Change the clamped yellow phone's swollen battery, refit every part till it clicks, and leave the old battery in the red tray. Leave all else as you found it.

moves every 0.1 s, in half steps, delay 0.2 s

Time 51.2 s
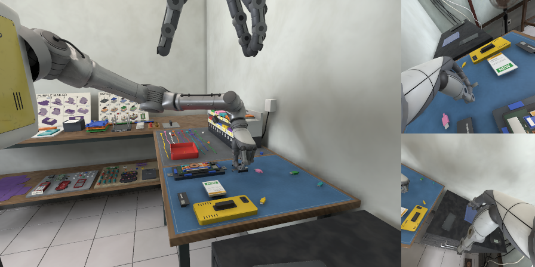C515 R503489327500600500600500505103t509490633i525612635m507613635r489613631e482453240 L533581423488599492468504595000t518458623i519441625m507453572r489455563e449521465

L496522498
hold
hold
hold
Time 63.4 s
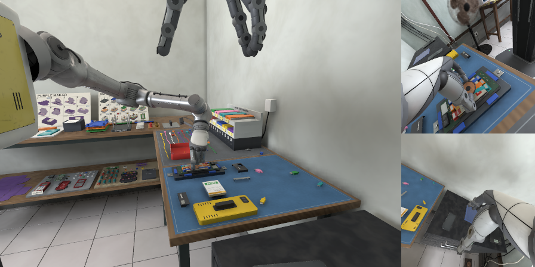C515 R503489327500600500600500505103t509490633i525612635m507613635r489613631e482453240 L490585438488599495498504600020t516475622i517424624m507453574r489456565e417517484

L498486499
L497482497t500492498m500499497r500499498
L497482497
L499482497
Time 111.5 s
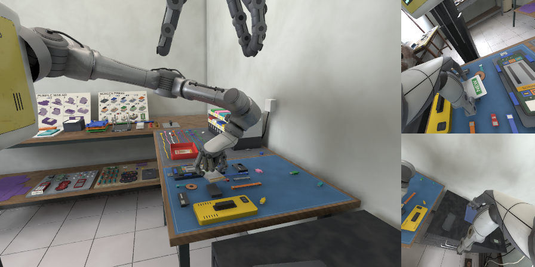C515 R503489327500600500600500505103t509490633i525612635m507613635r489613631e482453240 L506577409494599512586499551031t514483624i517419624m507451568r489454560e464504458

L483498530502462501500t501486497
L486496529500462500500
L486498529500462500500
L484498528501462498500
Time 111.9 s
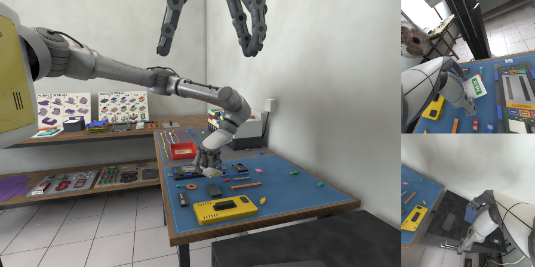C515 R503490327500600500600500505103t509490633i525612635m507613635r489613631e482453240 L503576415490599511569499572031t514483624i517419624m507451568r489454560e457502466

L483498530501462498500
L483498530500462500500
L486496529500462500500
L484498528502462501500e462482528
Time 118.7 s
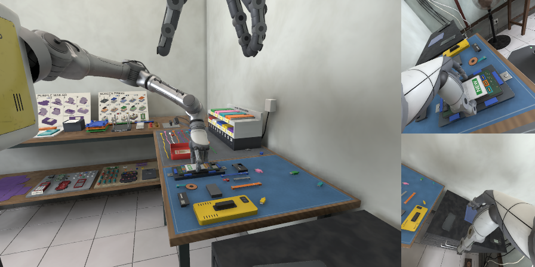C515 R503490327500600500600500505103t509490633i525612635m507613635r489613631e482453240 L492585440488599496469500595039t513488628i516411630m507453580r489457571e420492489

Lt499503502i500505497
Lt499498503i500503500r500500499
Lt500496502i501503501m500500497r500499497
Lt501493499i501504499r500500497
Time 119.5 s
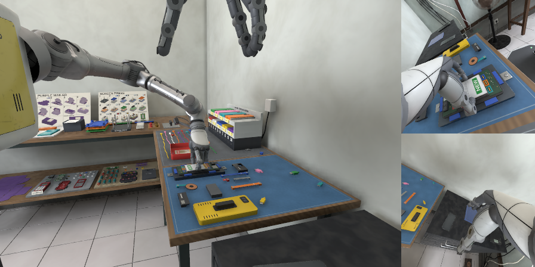C515 R503490327500600500600500505103t509490633i525612635m507613635r489613631e482453240 L492585440488599497469500595030t514482625i517418624m507453576r489457568e420493489

L498494499t500493499i500506498m500500498r500499498
L499490497t500492499i500507498
L497488497t501491499i501508498m500499497r500499498
L499486497t501490498i502510497
L499486497t501489498m500499498r500500498
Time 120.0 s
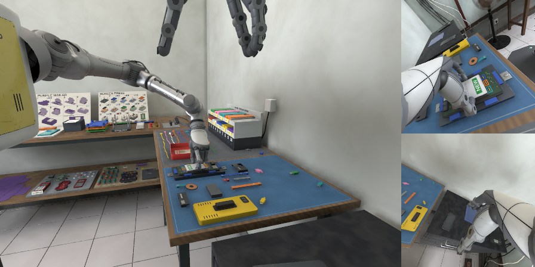C515 R503490327500600500600500505103t509490633i525612635m507613635r489613631e482453240 L492585440488599496469500595031t514483624i516418624m507453574r489455565e420492489

Lt501488498i502511497m500500498r500500498
Lt501487497i501512496m500500498r500499498
Lt501486497i501513496m500500498r500499498
Lt501486497
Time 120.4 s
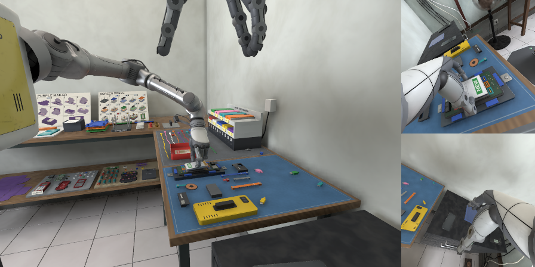C515 R503489327500600500600500505103t509490633i525612635m507613635r489613631e482453240 L492583440488599496469500595031t514482624i517418624m507452571r489455563e420491489

Lt501486497m500500498
L498496499500500504500t501486497r500500499
L498496499498500510500t501486497
L501498498498500510500t501486497
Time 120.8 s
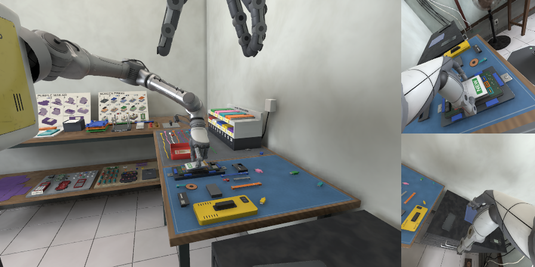C515 R503489327500600500600500505103t509490633i525612635m507613635r489613631e482453240 L492583440488599496469500595031t514483624i517418624m507452568r489454561e420491489

L501500498499500508500t501486497m500499500
L499498497500500506500t501486497
Lt501486497
L498496499t501486497
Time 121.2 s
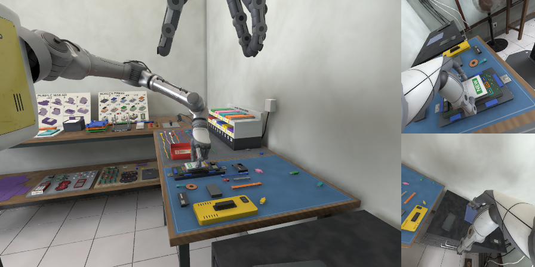C515 R503490327500600500600500505103t509490633i525612635m507613635r489613631e482453240 L492583440481598495469499595031t514483624i517418624m507451568r489454560e422493489

Lt501486497
Lt501486497
Lt501486497
L499498497t501486497
L499502497t501486497
L499506497500502500500t501486497
L496506498t501486497
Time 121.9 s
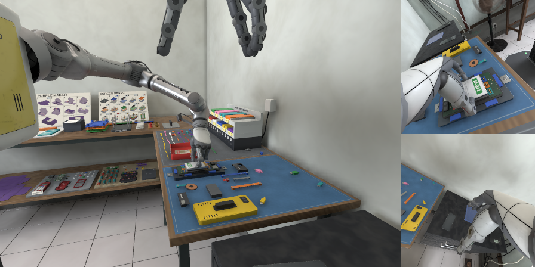C515 R503489327500600500600500505103t509490633i525612635m507613635r489613631e482453240 L492583440481598495469499595031t514483624i517418624m507451568r489454560e423493488

L496506498t501486497
L498504499t501486497
L499502497t501486497
L499500497t501486497
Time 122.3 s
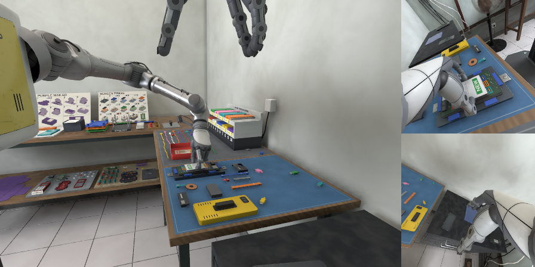C515 R503490327500600500600500505103t509490633i525612635m507613635r489613631e482453240 L492585440480598495470499595031t514483624i517418624m507451568r489454560e423494488

Lt501486497
Lt500486497
Lt500486497
Lt500486497
Lt500486497
Lt500490498i501510497
Lt500497499i500503499
Lt500500501i500499500
Lt500501501
Lt500501502i500498501
Lt500502502
Lt499504504i500497503
Lt499505505i500496504
Lt499505503
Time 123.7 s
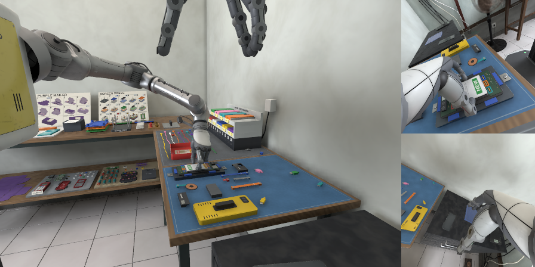C515 R503489327500600500600500505103t509490633i525612635m507613635r489613631e482453240 L492585440480598495470499595034t514484626i516417624m507451568r489454560e423495488

Lt499506501
Lt499508499
Lt498510499
Lt499505500i500499501m500501502r500501502
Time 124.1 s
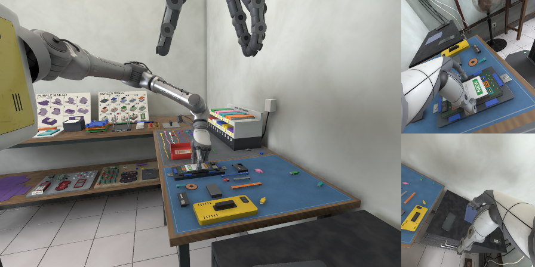C515 R503489327500600500600500505103t509490633i525612635m507613635r489613631e482453240 L492584439481598496470498595037t513485629i516412628m507451568r489454560e423494488

L496496498t500502500
Lt501496500i500499501m500501505r500501504
L499492497t501494500r500501504
L499490497m500501506r500501505
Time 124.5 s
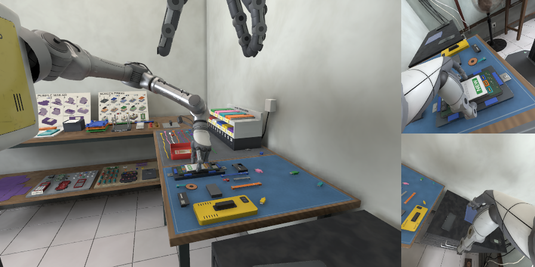C515 R503490327500600500600500505103t509490633i525612635m507613635r489613631e482453240 L492585440480598495470499595045t512493629i516412629m507452569r489455562e423495488

L498486499m500501506r500501505
L498482499m500500506r500501505
L499482497
L499484497m500500502
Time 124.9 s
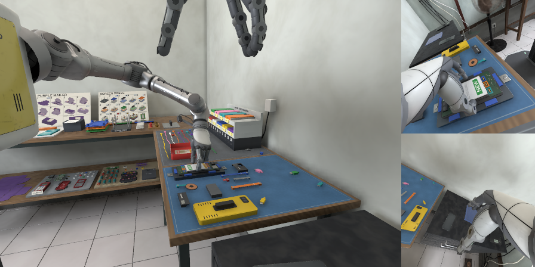C515 R503489327500600500600500505103t509490633i525612635m507613635r489613631e482453240 L492583440480598495469499595038t513487629i516411629m507453576r489456568e423494488

L499488497r500500501
hold
hold
hold
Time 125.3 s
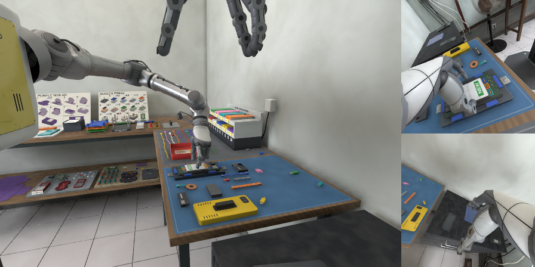C515 R503489327500600500600500505103t509490633i525612635m507613635r489613631e482453240 L492581440481598495470499595039t513487629i516411630m507453580r489457571e422492488

L496502498502500494500t500501501i500499501e500494500
L495508496503498488500
L495516496501498487500t500501500
L495522496499500491500
L497516497500500494500
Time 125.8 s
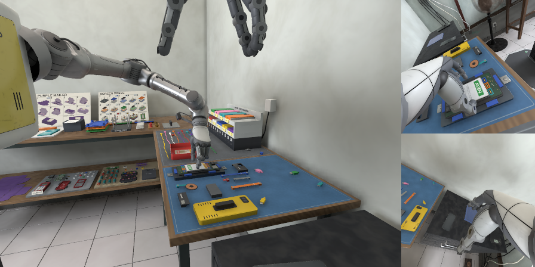C515 R503489327500600500600500505103t509490633i525612635m507613635r489613631e482453240 L492581440484599496469499595040t513488629i516410630m507453580r489457571e421491489

hold
hold
L498498499
Lt501497498i500502498
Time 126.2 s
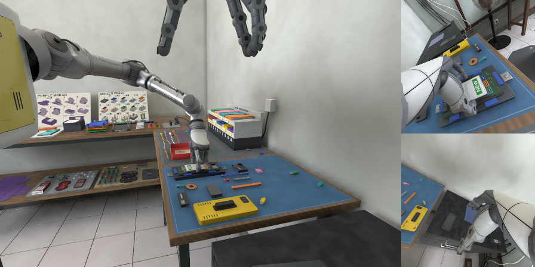C515 R503489327500600500600500505103t509490633i525612635m507613635r489613631e482453240 L492585439489599496469500595040t513488629i516410630m507453580r489457571e420492489

Lt501494495i500505495
L499500497i500505495
Lt500498498i500505495
L497500497t499503503i500505498
Lt499498502i500502500
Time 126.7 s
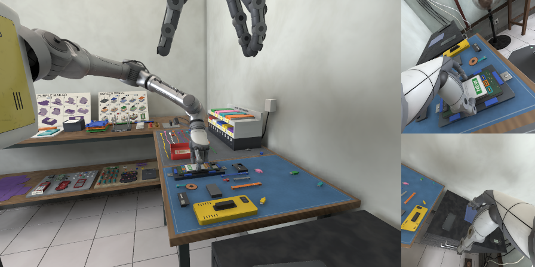C515 R503489327500600500600500505103t509490633i525612635m507613635r489613631e482453240 L492585440489599496469500595033t514484625i516415626m507453580r489457571e420492489

Lt500494501i500503501m500500498r500500498
Lt500494500m500500497r500500497
Lt501492497i501505498m500500497r500500497
Lt501493497m500500497r500499497
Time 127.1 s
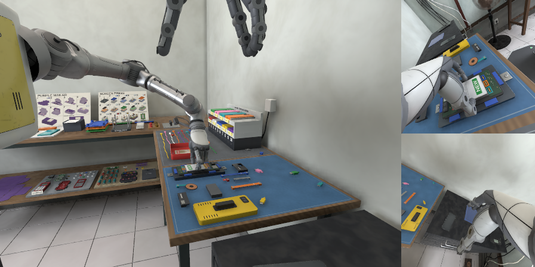C515 R503489327500600500600500505103t509490633i525612635m507613635r489613631e482453240 L492585439489599496469500595032t514485626i516419625m507453580r489457571e420492489

Lt501493497
Lm500500498r500499498
Lt501492498i501507498m500500498
L499494497t501491498m500500498r500500498
L499490497t501490498i501508497m500499498
L499486497t501489498i501509497m500499498r500499498
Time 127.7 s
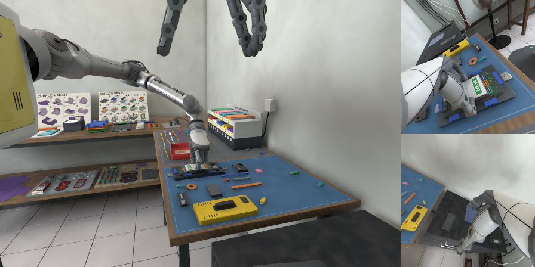C515 R503490327500600500600500505103t509490633i525612635m507613635r489613631e482453240 L492585439489599496469500595031t514483624i517419624m507453574r489455566e420493489

L499486497t501488498i501510497m500499498r500499498
L498486499t501487498i502511497m500500498r500499498
Lt501487498i502512497m500500498r500499498
Lt501486497i502513496m500500498
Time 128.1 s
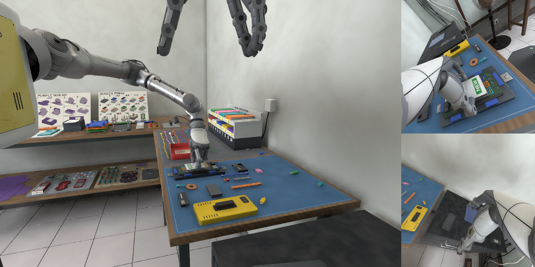C515 R503489327500600500600500505103t509490633i525612635m507613635r489613631e482453240 L492583439489599496469500595031t514483623i516419624m507452572r489455564e420492489

Lt501486497m500499498r500499498
L499496497t501486497
Lt501486497m500500498
Lt501486497
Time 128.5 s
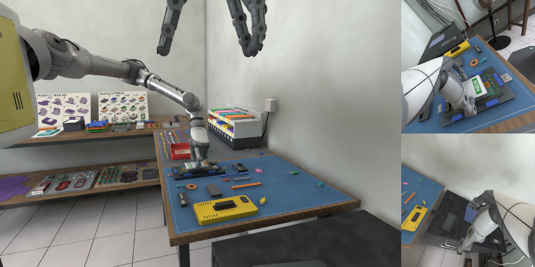C515 R503489327500600500600500505103t509490633i525612635m507613635r489613631e482453240 L492583440489599496469500595032t514483623i517419624m507451569r489453561e420491489

Lt501486497
L497496497t501486497
Lt501486497
Lt501486497
Lt501486498
Lt501486498
L498498499501500503500t501486498
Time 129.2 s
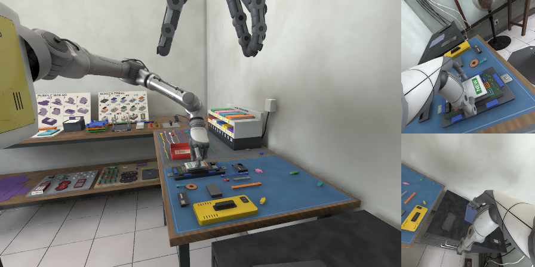C515 R503489327500600500600500505103t509490633i525612635m507613635r489613631e482453240 L492582439489599496469500595031t514483623i517418624m507452567r489453561e420491489

L497498501500500504500t501486497
L497498501500500504500
hold
hold
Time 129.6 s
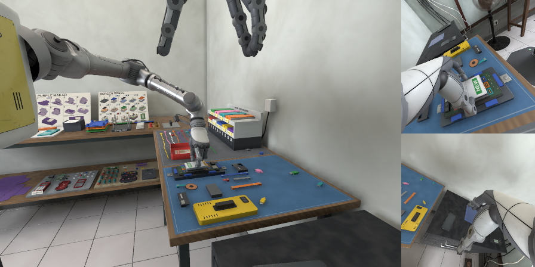C515 R503489327500600500600500505103t509490633i525612635m507613635r489613631e482453240 L492582440487599496469500595031t514483624i517419624m507452567r489453561e420491489

hold
L496502498
L499506497502500501500
L499508497
L499504497
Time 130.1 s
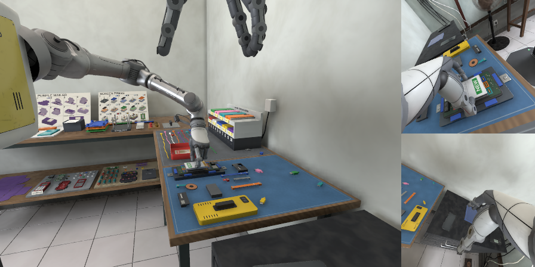C515 R503489327500600500600500505103t509490633i525612635m507613635r489613631e482453240 L492583440486599496469499595031t514483624i517419624m507452567r489453561e420491489

L496504498
L498502499
hold
L498498499
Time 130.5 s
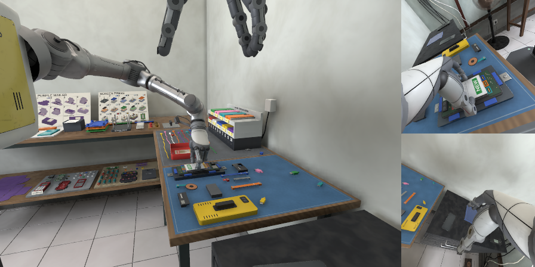C515 R503490327500600500600500505103t509490633i525612635m507613635r489613631e482453240 L492585440486599497469498595031t514483624i517418624m507452567r489453561e421493489

hold
L497498497
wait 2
L498498499t501489498i501510497
Lt500496499i500504499
Lt500501500i500499500
Lt500501501
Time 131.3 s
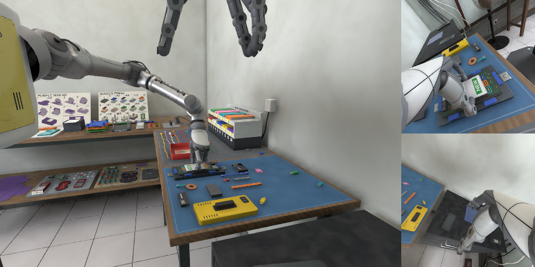C515 R503489327500600500600500505103t509490633i525612635m507613635r489613631e482453240 L492585440486599497469498595031t514483624i517418624m507452567r489453561e421493489

Lt499502502i500498500
Li500498501
Lt499504504i500497503
Lt499504505i500494506m500501504r500501503
Lt499503503m500501506r500501505
Li500498502m500500506r500501506
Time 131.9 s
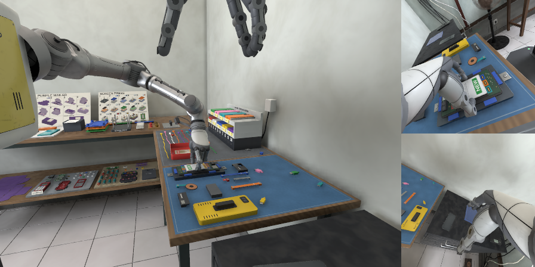C515 R503489327500600500600500505103t509490633i525612635m507613635r489613631e482453240 L492585440486599497469498595036t513486626i517416625m507452567r489453561e421493489

L498500499m500500507r500501506
L498498499m500500506r500502505
L498496499t500504499m500500505r500502504
L498492499m500500503
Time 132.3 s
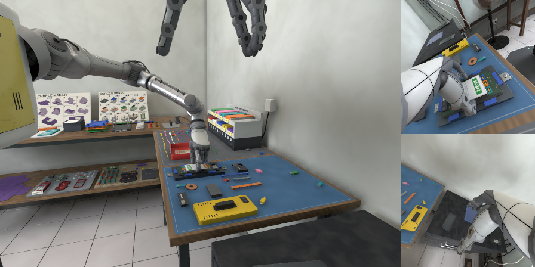C515 R503489327500600500600500505103t509490633i525612635m507613635r489613631e482453240 L492585440486599497469498595039t513487629i516411629m507452575r489455567e421493489

L497490497t500501500
L497486497t501497499
L499482497
L499480497
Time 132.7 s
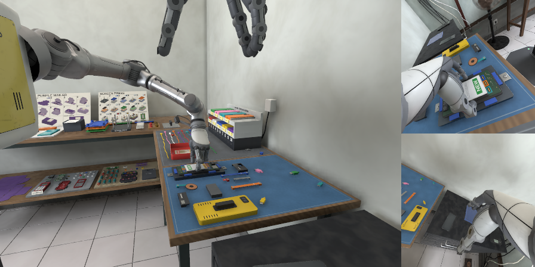C515 R503490327500600500600500505103t509490633i525612635m507613635r489613631e482453240 L492584440486599497469498595042t512490628i516412629m507453580r489457571e421492489

L499484497t500499500
L499490497
hold
hold
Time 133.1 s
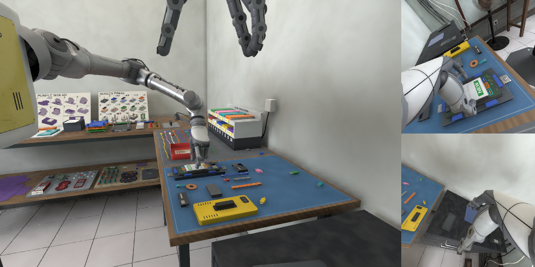C515 R503489327500600500600500505103t509490633i525612635m507613635r489613631e482453240 L492581440486599497469498595038t513487628i516412629m507453580r489457571e420490489

hold
L508482497t501497497i500503497
L525470493t502493494i500507494
L553472487498500499500t502491495i500509495
L579484483496500498500t502491497i501510497e565526473
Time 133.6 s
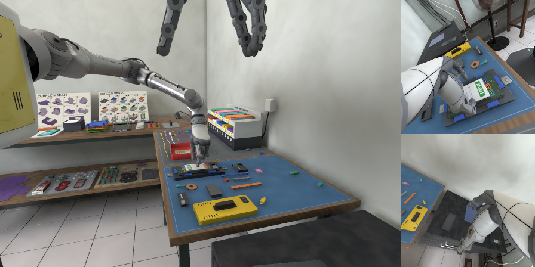C515 R503489327500600500600500505103t509490633i525612635m507613635r489613631e482453240 L493578439486599497469499595035t513485626i517414627m507453580r489457571e420490489

L595492481t501493499i501510499
L599496481499500497500i502511500
L598498478497500497500t500497500i500505500
L594500478t500496500i500504500
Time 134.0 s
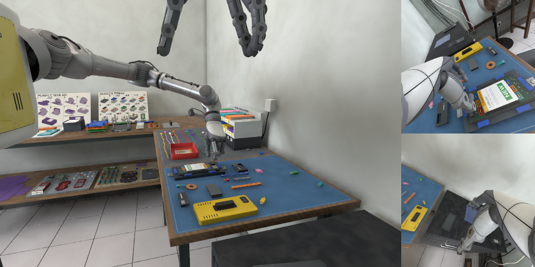C515 R503490327500600500600500505103t509490633i525612635m507613635r489613631e482453240 L510576436486599495469501595019t516475622i517426623m507453580r489457571e431494485

L586512482499500497500i500502500
L573526485t500496500e571534439
L546536489t501496500e550528452
L518534494t501496500e528522470
